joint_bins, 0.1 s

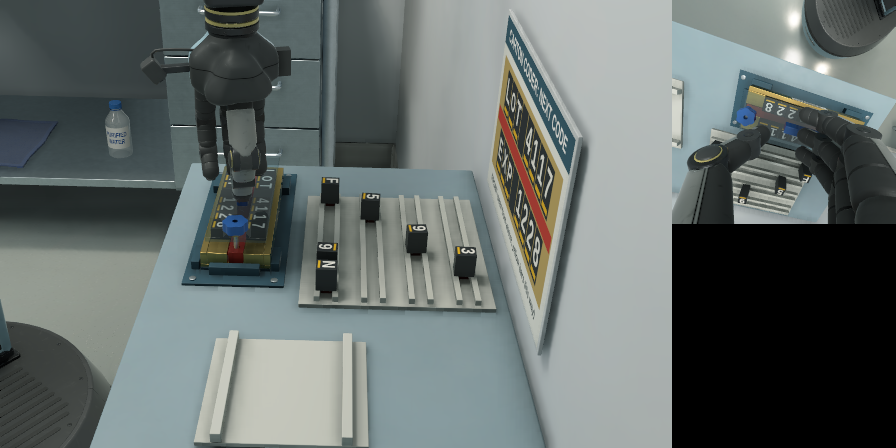R joints -59 57 -56 113 -115 -50 2, 638 177 99, 0 -1 -100, -81 59 0, 36, tips 0 -31 176, 30 28 178, 0 28 178, -30 28 178. Torso joints 627. Base. Camera 1296 -446 572, -54 66 -52, 77 64 2

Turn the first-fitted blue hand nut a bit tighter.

129 123 134 130 124 134 97 60 128 128 128 128 128 128 128 128 128 128 128 128 128 128 128 128
